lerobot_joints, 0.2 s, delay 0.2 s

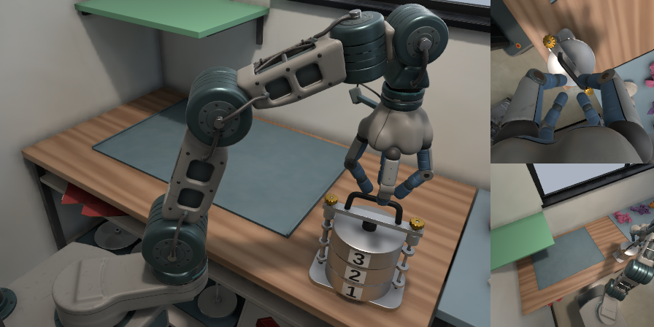R joints 43 11 10 64 3 103 16, 390 -409 248, 4 -3 -100, 29 -96 4, 33, tips 0 -26 157, 26 0 157, 0 26 157, -25 0 157. Torso joints 480. Base. Camera -223 -524 667, 70 46 -55, 56 -83 2
{"j1.pos": 43.3, "j2.pos": 11.3, "j3.pos": 10.4, "j4.pos": 64.2, "j5.pos": 2.5, "j6.pos": 102.7, "j7.pos": 15.9, "grip.pos": 20, "thumb_x.pos": 0.0, "thumb_y.pos": -25.9, "thumb_z.pos": 157.0, "index_x.pos": 26.1, "index_y.pos": 0.0, "index_z.pos": 157.4, "middle_x.pos": 0.0, "middle_y.pos": 25.8, "middle_z.pos": 157.2, "ring_x.pos": -25.4, "ring_y.pos": 0.0, "ring_z.pos": 157.4, "t1.pos": 479.7, "forward.pos": 0.0, "left.pos": 0.0, "turn_left.pos": 0.0}

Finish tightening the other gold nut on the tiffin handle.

{"j1.pos": 50.2, "j2.pos": 4.3, "j3.pos": 22.0, "j4.pos": 50.2, "j5.pos": 1.5, "j6.pos": 104.3, "j7.pos": -9.4, "grip.pos": 20, "thumb_x.pos": 0.0, "thumb_y.pos": -25.4, "thumb_z.pos": 156.9, "index_x.pos": 25.7, "index_y.pos": 0.0, "index_z.pos": 157.6, "middle_x.pos": 0.0, "middle_y.pos": 25.5, "middle_z.pos": 157.2, "ring_x.pos": -25.5, "ring_y.pos": 0.0, "ring_z.pos": 157.3, "t1.pos": 479.7, "forward.pos": -0.1, "left.pos": 0.0, "turn_left.pos": 0.0}
